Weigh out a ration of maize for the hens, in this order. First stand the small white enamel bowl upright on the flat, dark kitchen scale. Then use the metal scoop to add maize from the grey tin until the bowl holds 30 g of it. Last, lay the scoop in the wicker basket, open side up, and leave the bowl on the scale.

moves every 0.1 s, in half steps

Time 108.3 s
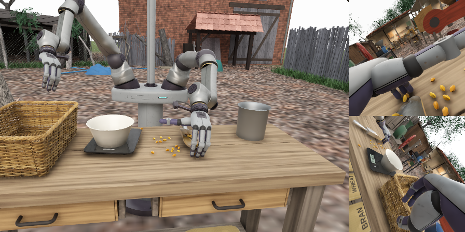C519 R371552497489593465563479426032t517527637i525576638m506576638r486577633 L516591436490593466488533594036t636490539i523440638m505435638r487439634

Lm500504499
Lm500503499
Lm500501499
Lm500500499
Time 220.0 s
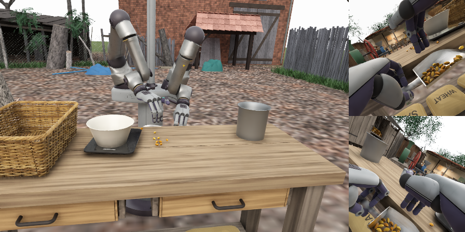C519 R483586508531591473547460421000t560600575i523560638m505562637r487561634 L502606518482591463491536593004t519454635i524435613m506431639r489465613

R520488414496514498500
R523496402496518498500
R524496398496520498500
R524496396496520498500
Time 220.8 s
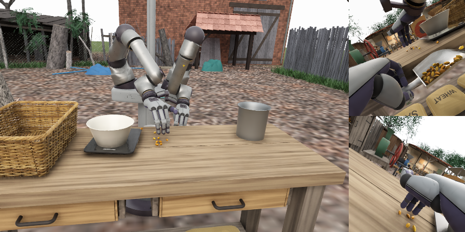C519 R491585469526589462525456414000t560600575i523560638m506562637r487561634 L502606518482591463491536593004t519454635i524435613m506431639r489465613

R508504423496512500500
R506502443496508498500
R503500464
R503498484498502500500
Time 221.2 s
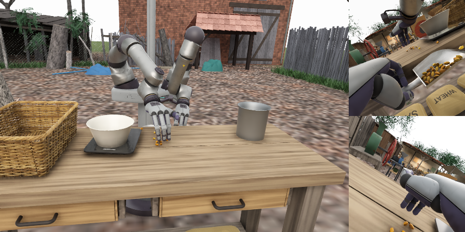C519 R493585454523588458518454413000t560600575i523560638m505562637r487561634 L502606518482591463491536593004t519454635i524435613m506431639r489465613

hold
hold
hold
Rm500502500
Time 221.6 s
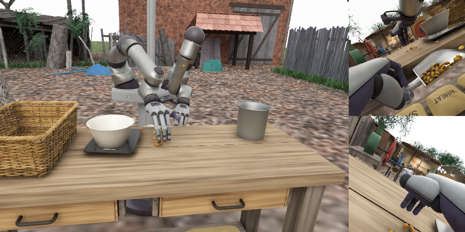C519 R493585453523588457518453413000t560600575i523560638m505562637r487561634 L502606518482591463491536593004t519454635i524435613m505431639r489465613

Rm500503501
Rm500503501
hold
hold
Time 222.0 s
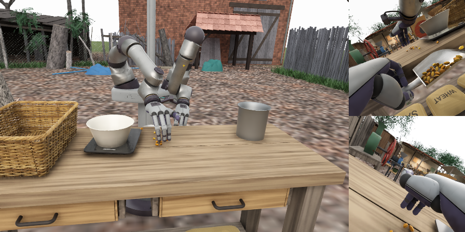C519 R493585453523588457518453413000t560600575i523560638m505565638r487561634 L502606518482591463491536593004t519454635i524435613m506431639r489465613

hold
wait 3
R500508498
R500516498502502500500
R498524498502504500500
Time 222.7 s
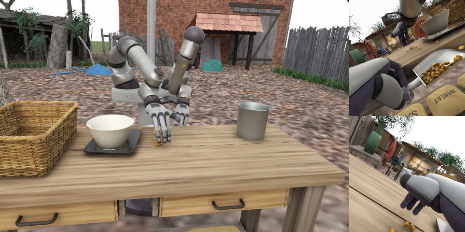C519 R493587453523588458517454413000t560600575i523560638m505565638r487561634 L502606518482591463491536593004t519454635i524435613m505431639r489465613

R498528500502506500500
R498526506
R499518514502502500500
R500510524502500502500
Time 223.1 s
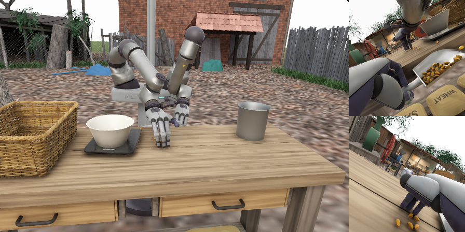C519 R493591454522588458514455412000t560600575i523560638m505565638r487562634 L502606518482591463491536593004t519454635i524435613m505431639r489465613

R501504534502498502500r500498500
R499504538502496500500r500496499
R499504538504496500500r501494498
R499504538504496500500r501492497
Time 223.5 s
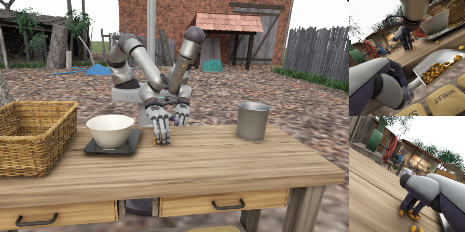C519 R492591462522589460517456412000t560600575i523560638m506565638r487561634 L502606518482591463491536593004t519454635i524435613m505431639r489465613

R497504538504494500500r501492497
R493504539504492502500
R493504541504490502500r500497498
R493504541506488500500r500500499
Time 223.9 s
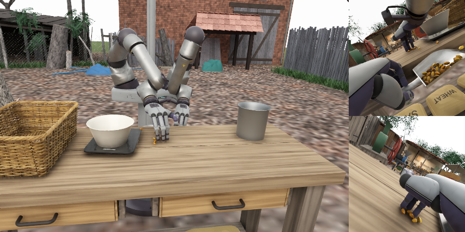C519 R491591469523590462521457412000t560600575i523560638m506565638r488557632 L502606518482591463491536593004t519454635i524435613m506431639r489465613

R493504539506488500500r500504501
R491504539504490502500r499507503
R491504541504492502500r499508503
R491504541504492500500r499506503
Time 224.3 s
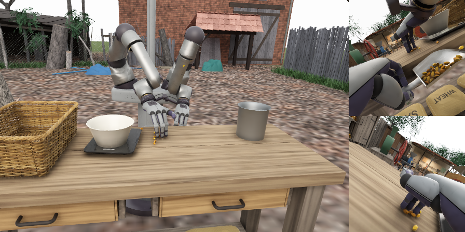C519 R489591478525591466529460413000t560600575i523560638m506567638r487564635 L502606518482591463491536593004t519454635i524435613m506431639r489465613

R491502543504490500500m500497499r500500501
R493502541504492502500m500496499r500496499
R493502541504492502500m500495498r501493497
R491504541504492502500m500495499r501490495
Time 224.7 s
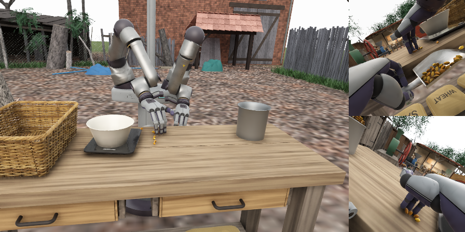C519 R488591487527591470534461414000t560600575i523560638m505565637r487562635 L502606518482591463491536593004t519454635i524435613m506431639r489465613

R491504539504492502500m500497499r501490495
R493504537502492500500m500498500r500494497
R493504537502492500500m500501500r500502501
R493504537502494500500m500502501r500506503
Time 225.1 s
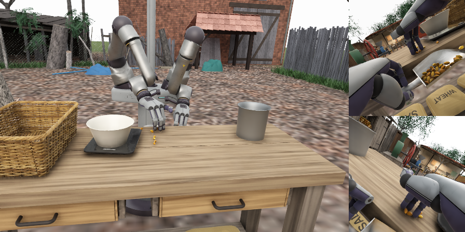C519 R486591495528592472540462416000t560600575i523560638m506565638r488554631 L502606518482591463491536593004t519454635i524435613m505431639r489465613

R493504535502494500500m500502500
R493504535502494502500m500501500r500504502
R493504535502494502500r500504502
R493504535502494500500m500498499
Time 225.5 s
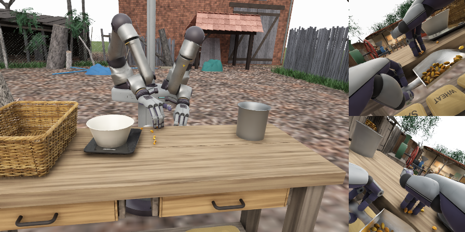C519 R485591502529592473543463418000t560600575i523560638m505567638r487562634 L502606518482591463491536593004t519454635i524435613m506431639r489465613

R493504535502494500500m500497499r500499500
R492502533500494500500m500495499r500495498
R492502531500494500500r501492497
R492498525502496500500r501491496
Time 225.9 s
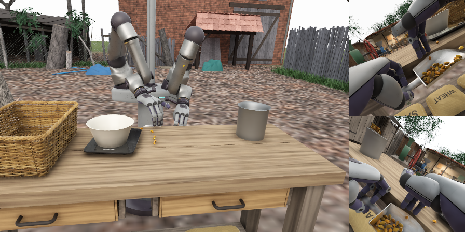C519 R483591509530592474546462420000t560600575i523560638m505564637r487561634 L502606518482591463491536593004t519454635i524435613m506431639r489465613

R493494517m500500501r500497499
R498482502m500503501r500503501
R503474488
R507474459498506498500r500503501
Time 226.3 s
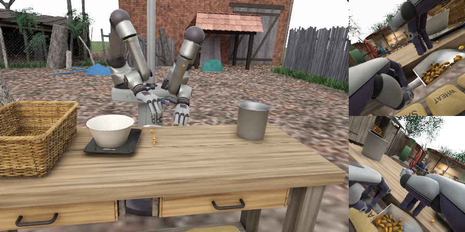C519 R482588511530592475547463420000t560600575i523560638m506565638r488559633 L502606518482591463491536593004t519454635i524435613m505431639r489465613

R509482433496514498500r500502501
R509492413496520498500
R510496399494524498500
R510500395494526498500
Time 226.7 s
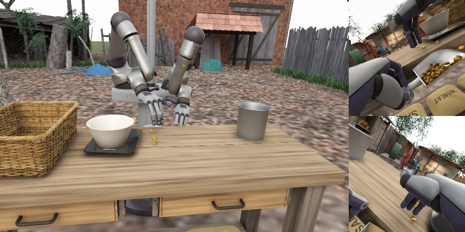C519 R484585495529591470537460416000t560600575i523560638m506565638r487560634 L502606518482591463491536593004t519454635i524435613m506431639r489465613

R510500395494526496500
R506500399494526498500
R505502401494524498500
R505504405494522500500
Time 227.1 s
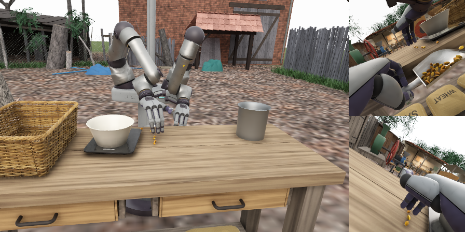C519 R486585470523589460518456412000t560600575i523560638m505565638r487560634 L502606518482591463491536593004t519454635i524435613m505431639r489465613

R503506413496518500500
R503504434498514500500
R501502454498510500500
R502500474
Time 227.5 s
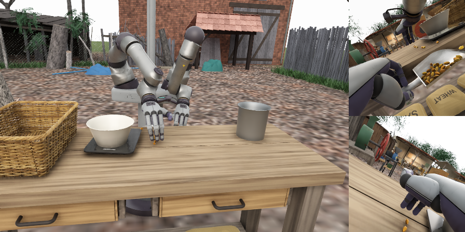C519 R487586455518588456509454411000t560600575i523560638m506565638r487560634 L502606518482591463491536593004t519454635i524435613m506431639r489465613

hold
hold
hold
R498506500
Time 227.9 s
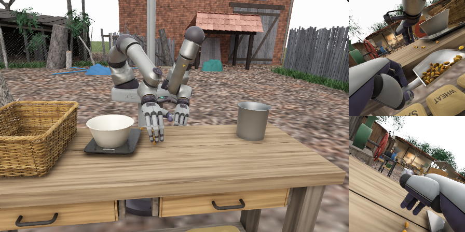C519 R487586453518588456508454412000t560600575i523560638m505565638r487560634 L502606518482591463491536593004t519454635i524435613m506431639r489465613

R494514502502502500500
R490522503
R490526503502504500500
R493522511
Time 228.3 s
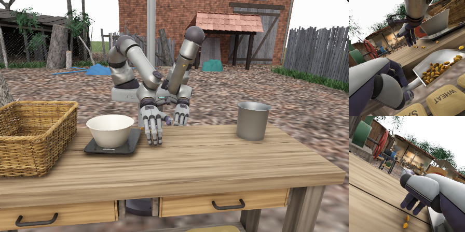C519 R485590454518589457507455411000t560600575i523560638m506565638r487560634 L502606518482591463491536593004t519454635i524435613m506431639r489465613

R495514518502500500500
R498506526
R498506532r500497499
R499504534502498500500m500499499r500495498
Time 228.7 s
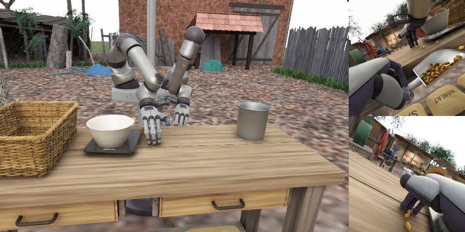C519 R484591459518589457507456411000t560600575i523560638m506566638r487562635 L502606518482591463491536593004t519454635i524435613m505431639r489465613

R499504534r500494497
R499504536502498500500r501493496
R501504536504498500500
R499504534504498500500r500496499
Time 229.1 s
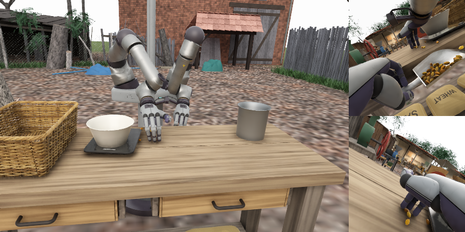C519 R484591467518589458508456410000t560600575i523560638m505565637r488557631 L502606518482591463491536593004t519454635i524435613m506431639r489465613

R499504534504496500500r500500502
R499504534504494500500r500502503
R501504534504494502500r500504503
R503504536504496502500r500503501
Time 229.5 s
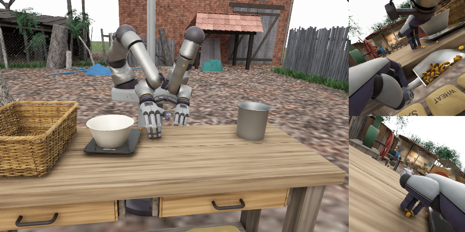C519 R484591474519590461512458410000t560600575i523560638m505565637r487563636 L502606518482591463491536593004t519454635i524435613m506431639r489465613

R503504536504494500500r500499499
R501504536504492500500r500496497
R501504538506492500500r500494497
R503504538506492500500m500501501
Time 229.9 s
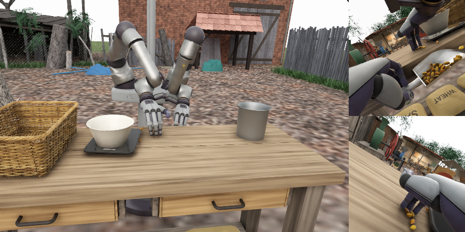C519 R484591481521591464517460410000t560600575i523560638m506565637r487562634 L502606518482591463491536593004t519454635i524435613m505431639r489465613

R503504538504492502500r500496498
R503504540504492502500
R503504540504490500500m500498500
R501504538504488500500m500496499
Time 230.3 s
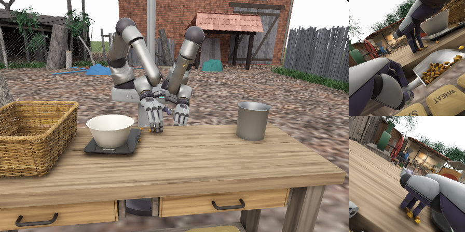C519 R485591490523592467523462410000t560600575i523560638m505568639r488558632 L502606518482591463491536593004t519454635i524435613m506431639r489465613

R499504538502486502500m500494498
R497504538502484502500m500492496
R497504538502484500500m500492496
R497504536502484500500
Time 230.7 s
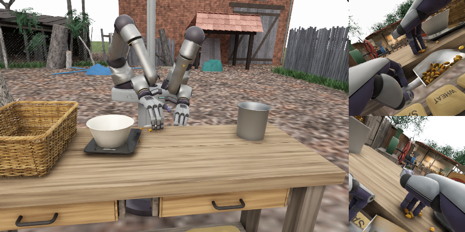C519 R484591497525592469532462413000t560600575i523560638m505563637r488558632 L502606518482591463491536593004t519454635i524435613m506431639r489465613

R497504534502484500500m500498499
R495504535502484500500m500504502
R493504535502484500500m500508504
R492502533502486500500m500511505
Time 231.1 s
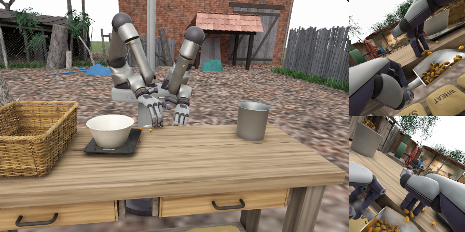C519 R483591506529592473543463418000t560600575i523560638m506566638r488558632 L502606518482591463491536593004t519454635i524435613m506431639r489465613

R494502531502488500500m500509504
R494500529m500503501
R492496523500496500500m500496499
R495488510
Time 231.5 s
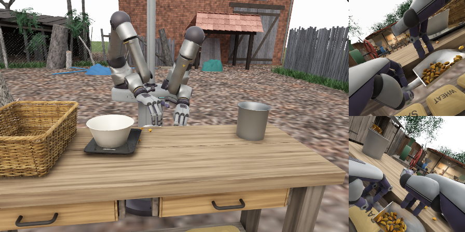C519 R482591512530592475548463420000t560600575i523560638m505572641r488558632 L502606518482591463491536593004t519454635i524435613m506431639r489465613

R500482498
R502476480502504500500
R503474458500508500500
R501482432498514500500
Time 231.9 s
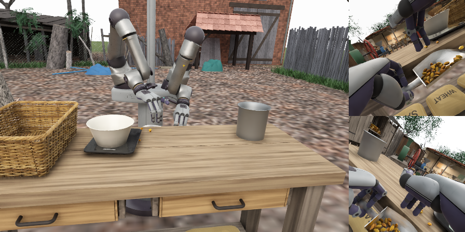C519 R482586507530592475545463419000t560600575i523560638m506569640r488558632 L502606518482591463491536593004t519454635i524435613m506431639r489465613

R497494414498520500500
R497498406498522500500
R495496410498522498500
R497498428498518498500
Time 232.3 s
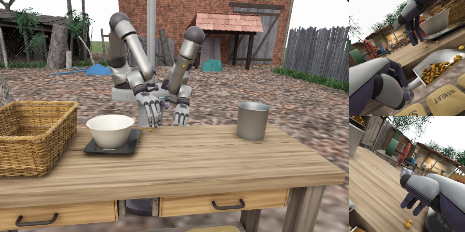C519 R482585490526592470534462414000t560600575i523560638m505569640r488558632 L502606518482591463491536593004t519454635i524435613m505431639r489465613

R498498448498514500500
R500498474
hold
R500502500
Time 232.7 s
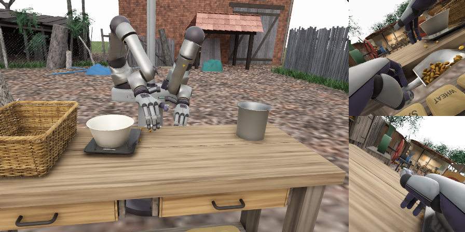C519 R481584480524591467527461412000t560600575i523560638m506569640r488558632 L502606518482591463491536593004t519454635i524435613m505431639r489465613

hold
hold
hold
R499500492498508500500
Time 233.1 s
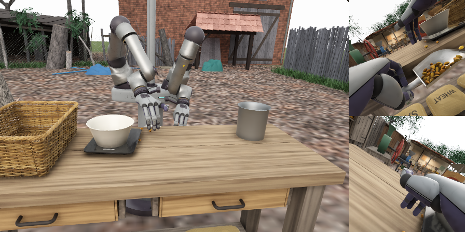C519 R481585480524591467526461412000t560600575i523560638m506569640r488558632 L502606518482591463491536593004t519454635i524435613m506431639r489465613

R499500484498516500500
R500500474496526500500
R499500466494536500500
R501502462494540500500
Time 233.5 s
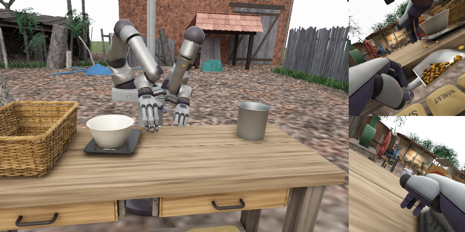C519 R481585473516590459505458410000t560600575i523560638m505569640r488558632 L502606518482591463491536593004t519454635i524435613m506431639r489465613

R499502460494542500500
R499504460494542500500
R499504462494540500500
R499506462494540500500
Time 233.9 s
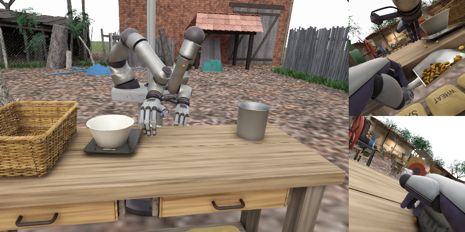C519 R480585464501588452478454414000t560600575i523560638m506569640r488558632 L502606518482591463491536593004t519454635i524435613m506431639r489465613

R497508462496534500500
R493516466498522500500
R488522473498512500500
R489524481
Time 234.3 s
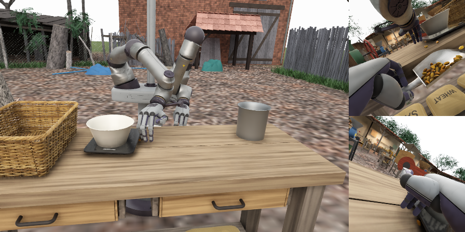C519 R478589458494587452465453419000t560600575i523560638m506569640r488558632 L502606518482591463491536593004t519454635i524435613m506431639r489465613

R491520489
R492512497
R490504499
R488500499
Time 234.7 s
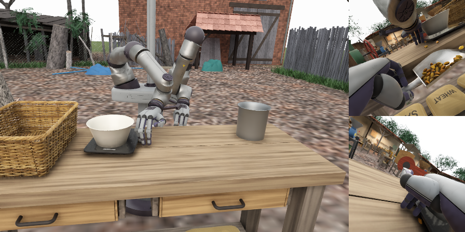C519 R476591457494587451465452419000t560600575i523560638m506569640r488557632 L502606518482591463491536593004t519454635i524435613m506431639r489465613

R486500499
R484500499
R486500499
R488500499
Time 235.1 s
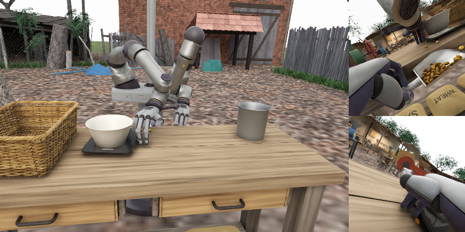C519 R474591457494587451465452419000t560600575i523560638m506569640r488555631 L502606518482591463491536593004t519454635i524435613m505431639r489465613

R490500499
hold
hold
hold
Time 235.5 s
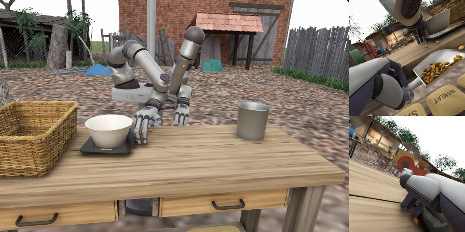C519 R473591457494587451465452419000t560600575i523560638m505569640r488556631 L502606518482591463491536593004t519454635i524435613m505431639r489465613

hold
R500500500
hold
hold
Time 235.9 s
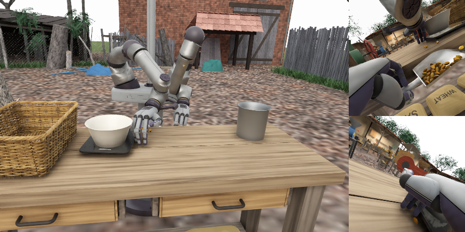C519 R473591457494587451465452419000t560600575i523560638m506569640r488558632 L502606518482591463491536593004t519454635i524435613m505431639r489465613

R502502500 L500498498
R504504502 L496498500
R505504508500498500500 L488498503
R503504514500496500500 L480500506
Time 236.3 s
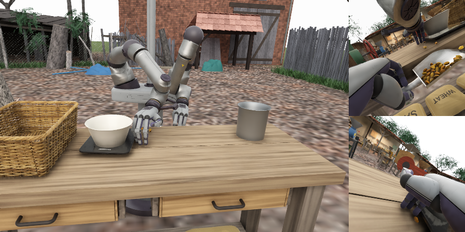C519 R474592458494587451466452419000t560600575i523560638m505569640r487559633 L500606518482591464491535593004t519454635i524435613m505431639r489465613

R502504520500494500500 L470500502t502475487r500499501
R500504526502494498500 L462500497r500498501
R500504530504492498500 L457498493t501475487
R503504534504488498500 L463498493r500497502
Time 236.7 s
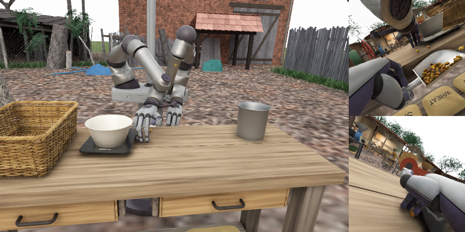C519 R474592463498588452471453417000t560600575i523560638m505569640r487560633 L492606517482591464491535593004t519454635i524435613m506431639r489464612

R505504538506486498500 L473500492r500497503
R507504540506484500500 L485500491t500475487r500497504
R509504539506480500500m500499500 L493498492
R509502537506478498500 L498498494
